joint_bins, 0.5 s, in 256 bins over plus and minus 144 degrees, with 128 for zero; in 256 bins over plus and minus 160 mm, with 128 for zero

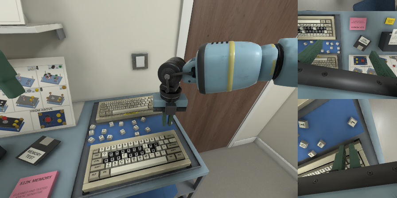R joints 142 16 -116 88 -63 74 61, 526 -70 63, 0 0 -100, 1 -100 0, 10. L joints 163 52 -90 108 132 -115 65, 352 262 314, 0 0 -100, 0 100 0, 110. Torso joints 412. Camera 199 0 401, 82 0 -57, 0 -100 0

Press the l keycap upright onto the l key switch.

127 127 124 122 130 126 152 58 128 128 128 128 128 128 128 255 128
